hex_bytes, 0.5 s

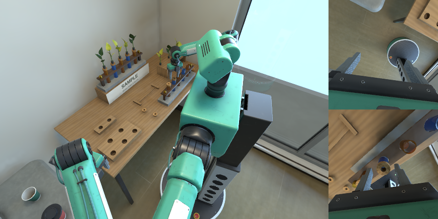R 79 832 1083, -1 100 1, 89 1 45, 54. L -240 630 212, 0 100 0, 35 0 94, 110. Base. Camera 1852, 0 75 66, 100 0 0

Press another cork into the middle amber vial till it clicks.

6FB4406C08028006998177FB7FF7FF800800800000800800800
